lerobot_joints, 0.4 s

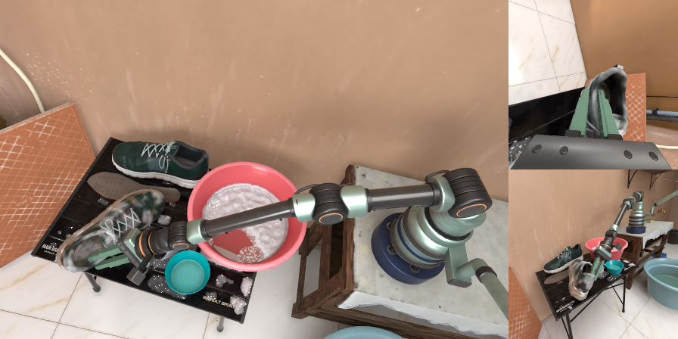R joints -15 95 27 5 117, 726 194 573, 78 21 -60, 63 -31 71, 15. Camera 452 429 1401, -3 -58 -82, -97 -18 16
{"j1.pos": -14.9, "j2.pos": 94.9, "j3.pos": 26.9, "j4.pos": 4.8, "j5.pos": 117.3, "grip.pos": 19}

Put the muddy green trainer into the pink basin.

{"j1.pos": -14.1, "j2.pos": 72.7, "j3.pos": 53.2, "j4.pos": 0.4, "j5.pos": 116.6, "grip.pos": 10}
